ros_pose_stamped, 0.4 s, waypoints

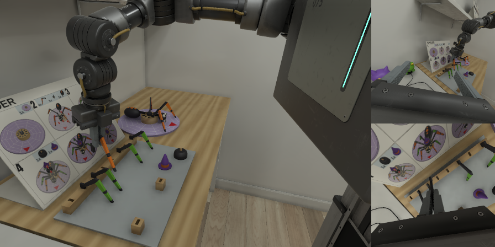R 589 -156 152, 14 -9 -99, -57 -82 -1, 5. L 546 293 305, 51 -85 -15, -86 -51 -4, 110. Base. Camera 316 362 485, 5 -90 -44, -100 -8 5
right_pose: {position: {x: 0.5890, y: -0.1559, z: 0.1516}, orientation: {x: 0.952, y: -0.295, z: 0.082, w: 0.023}}
right_gripper: {position: 0.0052}
left_pose: {position: {x: 0.5456, y: 0.2928, z: 0.3052}, orientation: {x: 0.653, y: -0.385, z: 0.575, w: 0.309}}
left_gripper: {position: 0.1100}
base: {forward: 0.0000, left: 0.0000, turn_left: 0.000}

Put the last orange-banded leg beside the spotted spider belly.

right_pose: {position: {x: 0.5847, y: -0.2948, z: 0.1518}, orientation: {x: 0.845, y: -0.527, z: 0.074, w: 0.047}}
right_gripper: {position: 0.0002}
left_pose: {position: {x: 0.5451, y: 0.2934, z: 0.3056}, orientation: {x: 0.653, y: -0.384, z: 0.575, w: 0.308}}
base: {forward: -0.0001, left: 0.0000, turn_left: 0.000}
